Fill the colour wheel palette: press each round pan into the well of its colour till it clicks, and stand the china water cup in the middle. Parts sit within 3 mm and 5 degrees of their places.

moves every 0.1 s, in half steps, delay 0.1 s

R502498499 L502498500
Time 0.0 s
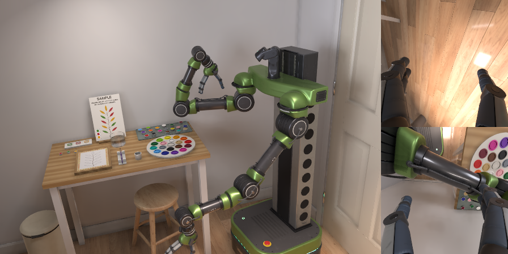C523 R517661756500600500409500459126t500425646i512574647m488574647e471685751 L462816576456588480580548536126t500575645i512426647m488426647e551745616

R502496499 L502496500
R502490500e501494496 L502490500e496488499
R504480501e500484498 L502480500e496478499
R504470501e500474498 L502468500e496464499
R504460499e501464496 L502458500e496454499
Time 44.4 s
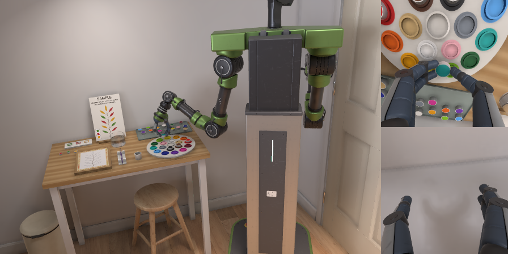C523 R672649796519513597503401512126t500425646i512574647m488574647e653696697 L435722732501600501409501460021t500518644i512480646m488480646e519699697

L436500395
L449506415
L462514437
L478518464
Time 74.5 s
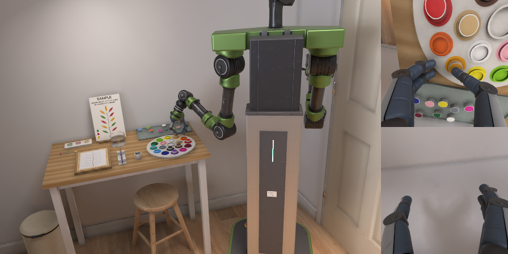C523 R673649796519512597503401512126t500425646i512574647m488574647e653696697 L463727750504600503406504465029t500522643i512476646m488476647e530701694

Lt500509505
Lt500509505
L504524499t500519504i500492500m500492500
L504500499t500521504
L500484508t500522503i500494500
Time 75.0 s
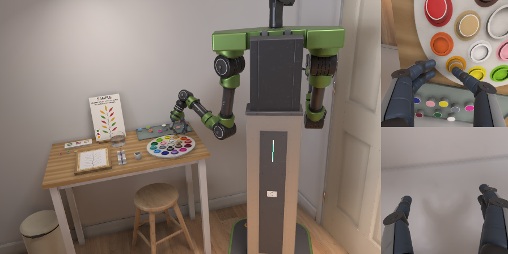C523 R673649796519512597503401512126t500425646i512574647m488574647e653696697 L464726750505600503406505466036t500525645i512472647m488472647e530701695

L490474524501500494500t500521503
L479474550500500498500t500514500
L470478579500500502500t500495498
L465488605499500504500t500488498
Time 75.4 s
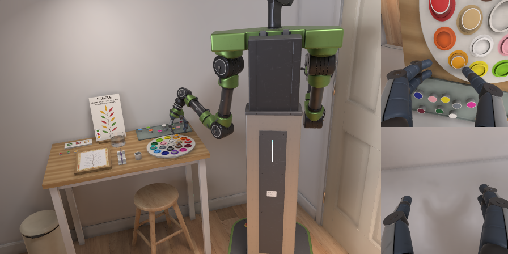C523 R672648796519512597503401512126t500425646i512574647m488574647e653696698 L462723755507600502406507466061t500546648i512468646m488468647e525700701

L461494620499500506500t500489498
L457498627499500506500t500494499
L457498629499500506500
L458500624500500508500
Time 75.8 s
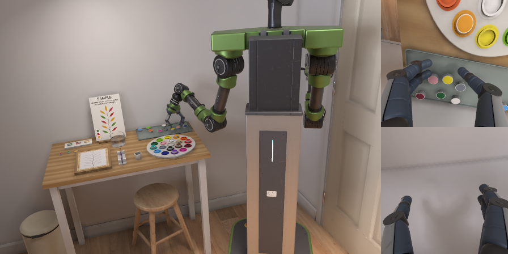C523 R672649796519513597503401512126t500425646i512574647m488574647e653696698 L455722775504600501406504466049t500534646i512468646m488468647e515694717

L463504612500500508500
L471514592
L479524565
L489530536501500502500
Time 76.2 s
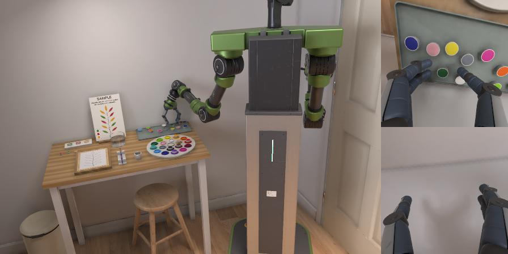C523 R672649796519513597503401512126t500425646i512574647m488574647e653696697 L448724794501600500406501466049t500534646i512468646m488468647e509686730

L496526516
L499518504
hold
hold
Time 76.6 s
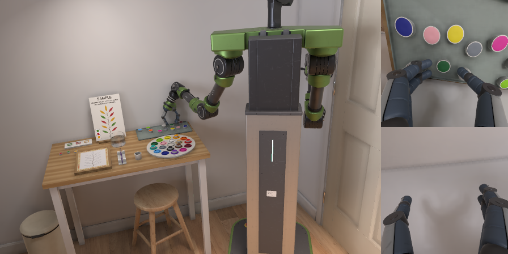C523 R672649796519513597503401512126t500425646i512574647m488574647e653696697 L447728798500600500406500466049t500534646i512468646m488468647e509685731

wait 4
L503496497
hold
hold
hold
L503512497t500496500i500504500m500504500
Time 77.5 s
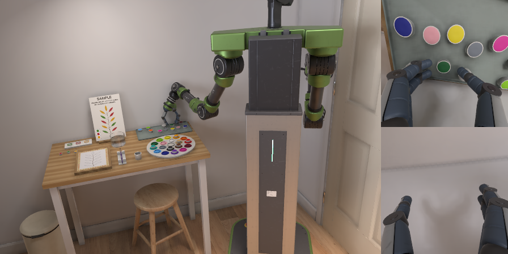C523 R672649796519513597503401512126t500425646i512574647m488574647e653696697 L447728797500600500406500466049t500534646i512468646m488468647e509685731

L503526497t500488500i500512500m500512500
L503526497t500488500i500512500m500512500
Lt500488500i500511500m500512500
Lt500496499i500503499m500503499
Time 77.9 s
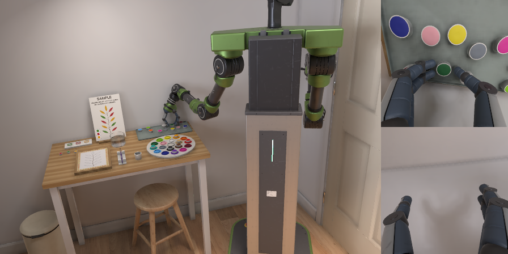C523 R672649796519513597503401512126t500425646i512574647m488574647e653696697 L447732797500600500406500466027t500523646i512478647m488478647e510686730

Lt500492497i500505498m500506498
Lt500488495i500508497m500510496
hold
Lt500489496i500508498m500511497
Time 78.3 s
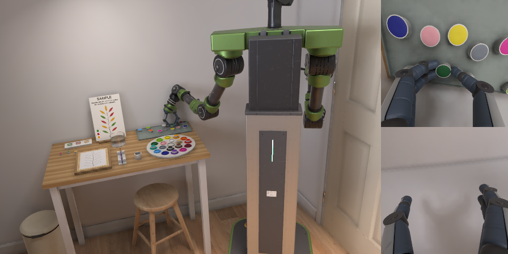C523 R672649796519513597503401512126t500425646i512574647m488574647e653696697 L447732797500600500406500466022t500519645i512481646m488480646e510686730

L500496498t500491497i500507498m500509497
L500484498t500493498i500505499m500508498
L501470496
L497450487
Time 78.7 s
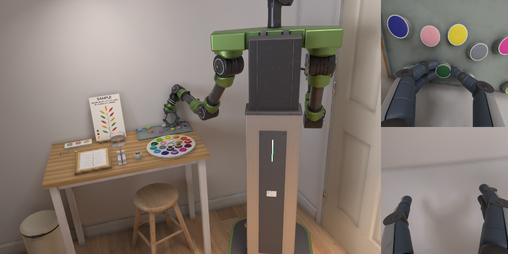C523 R672649796519513597503401512126t500425646i512574647m488574647e653696697 L447730797500600500406500466022t500519645i512481646m488480646e509686730

L493440471
L481450437
L470470406
L460488381
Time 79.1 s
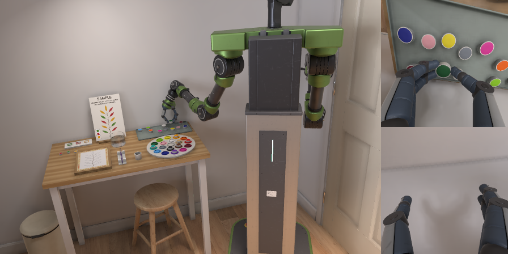C523 R672649796519513597503401512126t500425646i512574647m488574647e653696697 L445722789500600501406500466022t500519645i512481646m488480647e509688726

L458494372
L457498369
L458498372
L456498371
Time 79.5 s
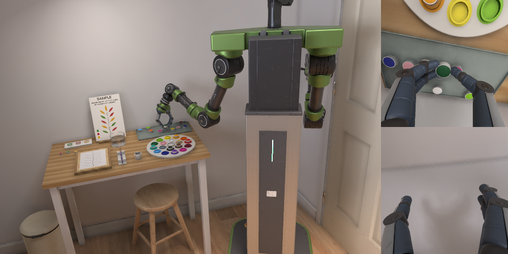C523 R672649796519512597503401512126t500425646i512574647m488574647e653696697 L437722768500600501406500466022t500519645i512481646m488480647e510693714

L458498372
L457498369
L458498372
L461500379
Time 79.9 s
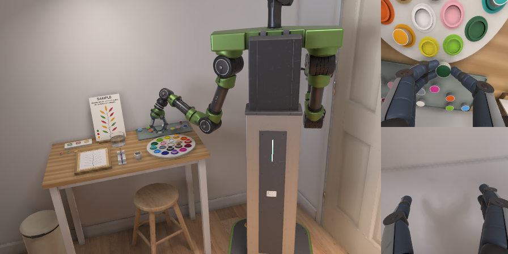C523 R672649796519513597503401512126t500425646i512574647m488574647e653696697 L430722746500600501406500466022t500519645i512481646m488480647e512696704

L466502392
L472508415
L481512437
L489516462
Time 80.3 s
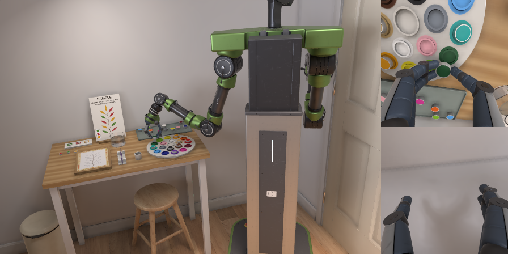C523 R672649796519513597503401512126t500425646i512574647m488574647e653696697 L424724730500600501406501466022t500519645i512481646m488480647e512698698

L496516483
hold
hold
L500500498
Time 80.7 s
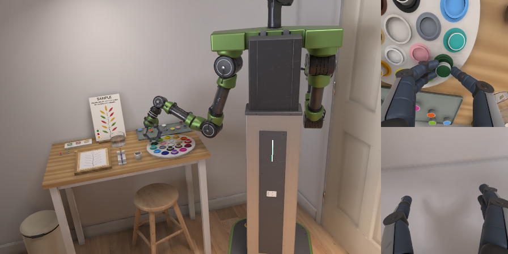C523 R672649796519513597503401512126t500425646i512574647m488574647e653696697 L424726729500600500406500466022t500519645i512481646m488480647e513698698

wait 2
L503508497t500497499i500503499m500504499
L503516497t500499500i500501500m500501500
L503522497t500501500i500498500m500498500
L503518497t500502500i500497500m500497500
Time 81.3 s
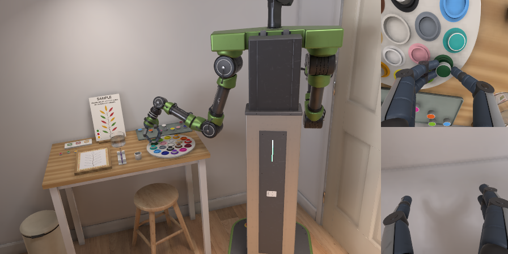C523 R672649796519513597503401512126t500425646i512574647m488574647e653696697 L424727728500600500406500466023t500521645i512481646m488479647e514698697

L501506496t500503500i500497500m500497500
L500490498500500498500
L504476499501500494500t500502500i500498500
L508468502502500490500t500502500i500498500
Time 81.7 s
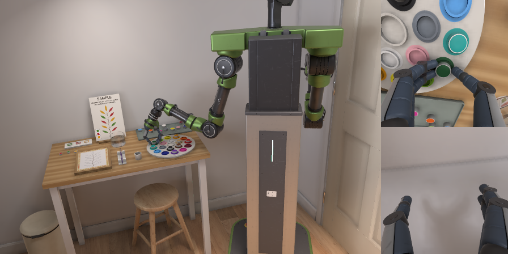C523 R672649796519513597503401512126t500425646i512574647m488574647e653696697 L424728728501600500406501466029t500523645i512478646m488476647e514698697

L523474506505500489500i500498500
L534484511505500489500
L536496511
L529504509
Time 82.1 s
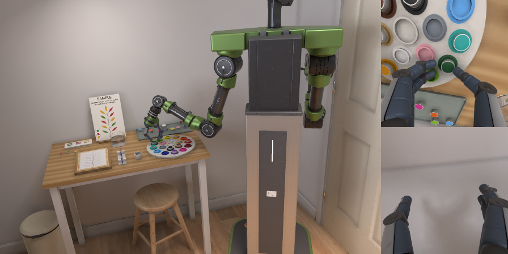C523 R672649796519513597503401512126t500425646i512574647m488574647e653696697 L428725730507600502406507466032t500525645i512476646m488476647e513698698

L517512504500500498500
L508520500
L502528499
L502538499t500501501
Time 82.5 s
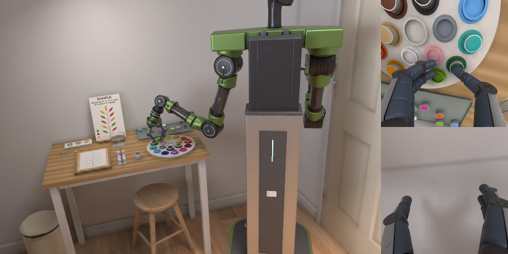C523 R672649796519512597503401512126t500425646i512574647m488574647e653696697 L430726731507600503406507466032t500524644i512476646m488476647e515698697

L504540499
Lt500504503
hold
Lt500505504
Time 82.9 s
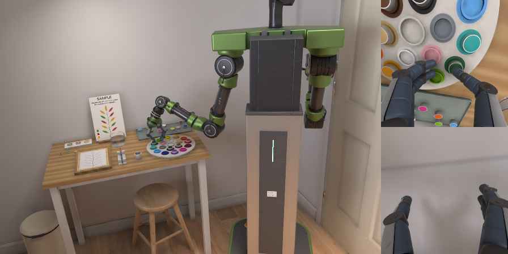C523 R673649796519512597503401512126t500425646i512574647m488574647e653696697 L430727731504600502406505466030t500523643i512476646m488476647e515699697

Lt500506504
hold
L506522500t500516504i500492500m500492500
L506500500t500518504
L502482509t500519503
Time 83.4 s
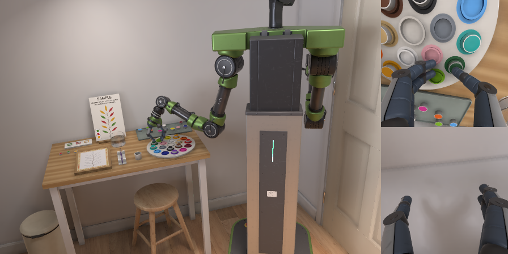C523 R673649796519512597503401512126t500425646i512574647m488574647e653696697 L431726731504600502406505466036t500525644i512472647m488472647e516699697

L489472526t500518502
L476472554500500498500t500513501
L469478583t500497499
L465488607499500504500t500491498
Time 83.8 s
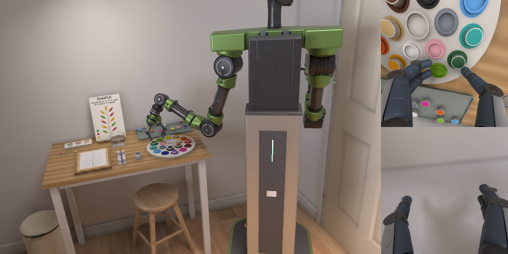C523 R672648796519512597502401512126t500425646i512574647m488574647e653696698 L428723736507600502406507466059t500544647i512468646m488468647e510696702

L459494622499500506500t500491498
L457498629498500508500t500495499
L454498633498500508500
L455500627500500508500
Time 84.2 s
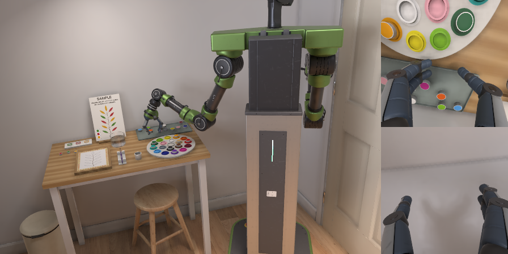C523 R672649796519513597503401512126t500425646i512574647m488574647e653696697 L421722757504600501406504466049t500534645i512468646m488468647e500689714

L460504618500500508500
L468512595
L478524569
L488530540
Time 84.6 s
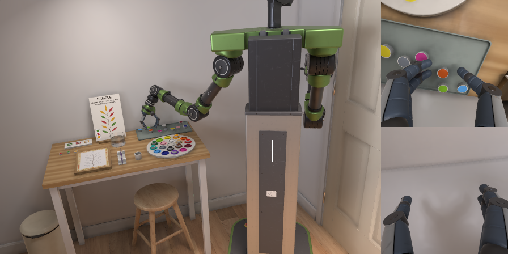C523 R672649796519513597503401512126t500425646i512574647m488574647e653696697 L414724776501600500406501465049t500534645i512468646m488468647e493680726

L494528517
L499518504
hold
hold
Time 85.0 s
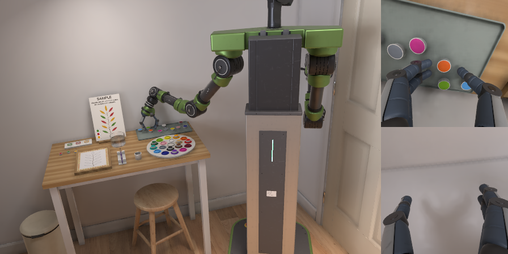C523 R672649796519513597503401512126t500425646i512574647m488574647e653696697 L413728780501600500406501465049t500534645i512468646m488468647e492679727

hold
hold
L501510496t500492500i500508500m500509500
L501520494t500488500i500512500m500513500
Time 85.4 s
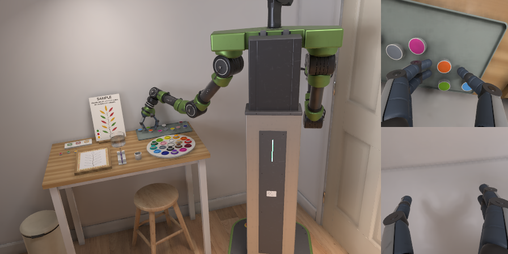C523 R672649796519513597503401512126t500425646i512574647m488574647e653696697 L413729780500600500406500465045t500532645i512469646m488470647e492679727

L501522494t500488500i500512500m500513500
Lt500499500i500501500m500502500
Lt500494498i500504499m500505498
Lt500490497i500507498m500508497
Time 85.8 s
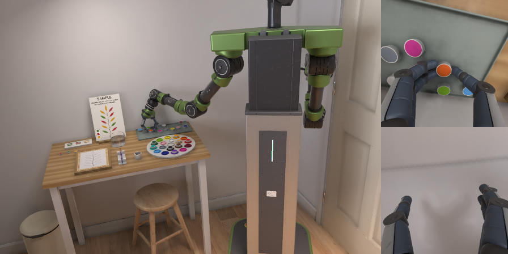C523 R672649796519513597503401512126t500425646i512574647m488574647e653696697 L413732779500600500406500465027t500523645i512478646m488479647e493679727

hold
Lt500494498i500504499
Lt500494498i500505499m500508498
L502494499
L502486499
L503472497
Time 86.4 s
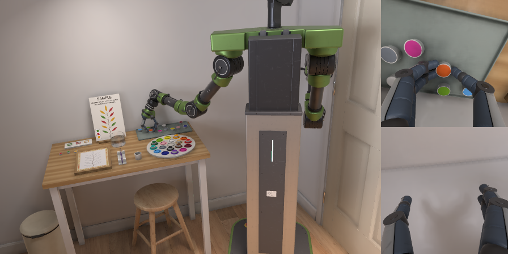C523 R672649796519513597503401512126t500425646i512574647m488574647e653696697 L413732779500600500406500465022t500520644i512481646m488480646e493679727

L508454492
L520442485
L548450465
L575468447
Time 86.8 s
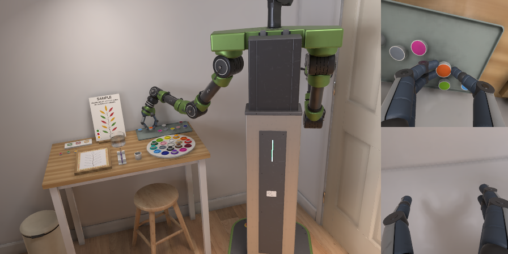C523 R672649796519513597503401512126t500425646i512574647m488574647e653696697 L415725778500600500406500465022t500520644i512481646m488481646e495682725

L596484432t500492497i500506498m500509497
L604494425t500491497i500507498m500510497
L606498424t500490497i500508498m500511497
L608500422498500500500
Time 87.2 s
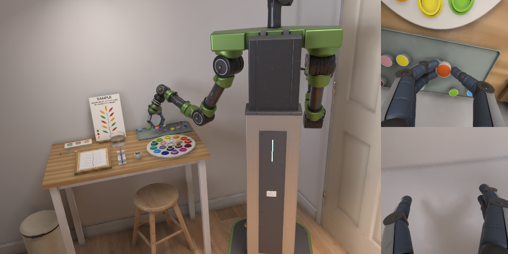C523 R672649796519513597503401512126t500425646i512574647m488574647e653696697 L430722768500600501406500465022t500520644i512481646m488481646e508692714

L608498422t500489497
L608498422i500508497
L608498424
L606500424
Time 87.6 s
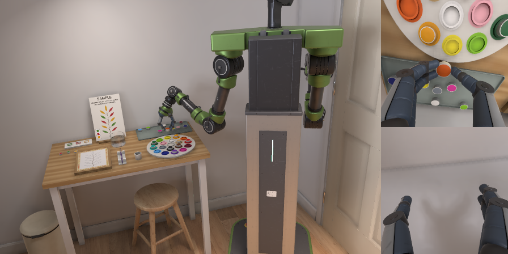C523 R672649796519513597503401512126t500425646i512574647m488574647e653696697 L450722754499600500406500466021t500520645i512482646m488481647e522699702

L598502430
L586504437
L569508449
L551514463t500491497i500506498m500509497
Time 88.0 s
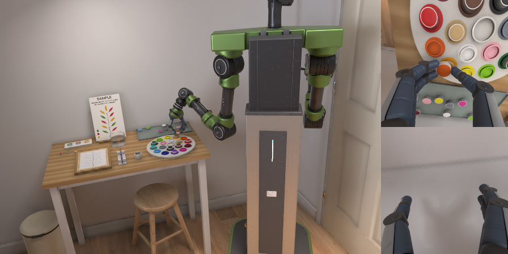C523 R672649796519513597503401512126t500425646i512574647m488574647e653696697 L464722744500600500406500465021t500520645i512482646m488481647e534702690

L528518478t500493498i500504499m500507498
L513518489
hold
Li500505498
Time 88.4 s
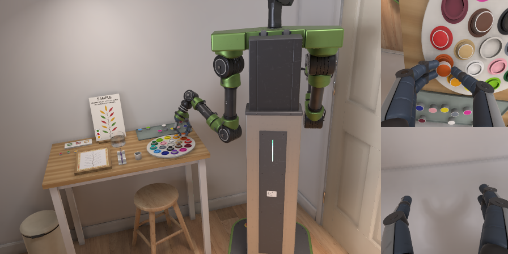C523 R672649796519513597503401512126t500425646i512574647m488574647e653696697 L469725740500600500406500465022t500520645i512481646m488481647e537702686

hold
L500500498
hold
hold
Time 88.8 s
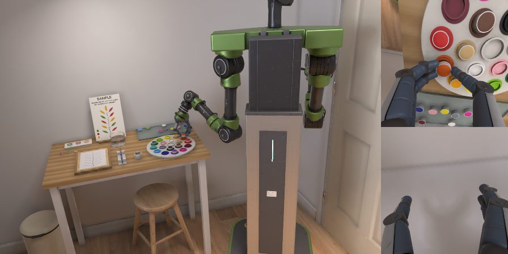C523 R672649796519513597503401512126t500425646i512574647m488574647e653696697 L469726740500600500406500465022t500520645i512481646m488481647e537702686

hold
hold
L498500500
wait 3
L502508499t500495498i500504499m500506498
L504516501t500498500i500501500m500502500
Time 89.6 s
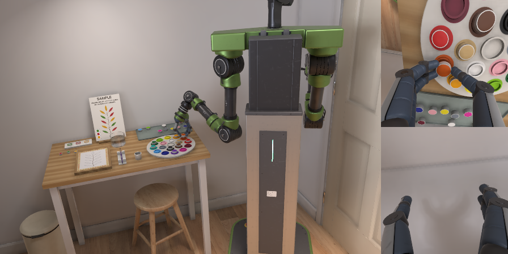C523 R672649796519513597503401512126t500425646i512574647m488574647e653696697 L469726741500600500406500465022t500520645i512481646m488481647e537702686

L504522501t500501500i500499500m500499500
L502518500t500502500i500498500m500498500
L500504498t500503500i500497500m500497500
L500492498502500499500i500497500m500497500
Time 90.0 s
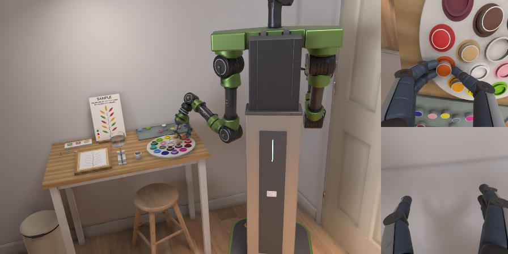C523 R672649796519513597503401512126t500425646i512574647m488574647e653696697 L469729741500600500406500465027t500523645i512479646m488479647e538702685

L502478499503500495500m500497500
L508472500504502491500t500501500i500498500
L519474505505500489500t500501500
L532484510503500488500t500501500
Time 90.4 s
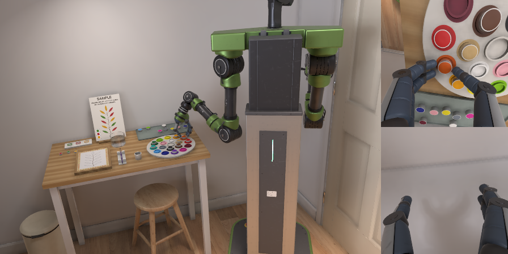C523 R672649796519513597503401512126t500425646i512574647m488574647e653696697 L471725742505600502406505466031t500524645i512476646m488476647e537702686

L534496511t500501500i500499500
L527504509501500494500
L516514504
L508520500
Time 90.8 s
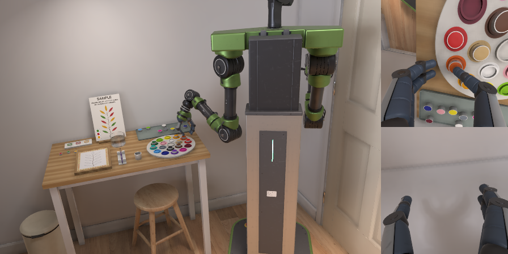C523 R672649796519513597503401512126t500425646i512574647m488574647e653696697 L476726743508600503406509466032t500525645i512476646m488476647e537702686

L502528499
L502540499t500501501
L502540499
L504538499
